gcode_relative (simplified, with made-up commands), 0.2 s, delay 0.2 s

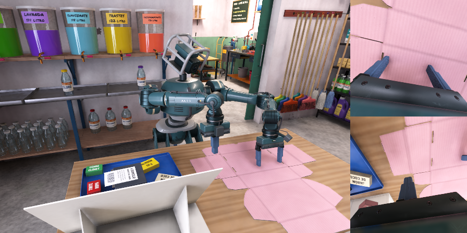R 577 -55 966, 14 1 -99, 0 100 1, 0. L 599 218 867, 22 -1 -98, -5 -100 0, 100. Base. Camera 1210 -424 1429, -87 27 -40, 30 95 0

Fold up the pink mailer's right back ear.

T1 G91 G1 X0.7 Y0.5 Z-18.0 A0.0 B0.0 C-0.5 S0.0
T2 G91 G1 X-25.0 Y0.9 Z-0.6 A-0.3 B0.1 C0.4 S100.0
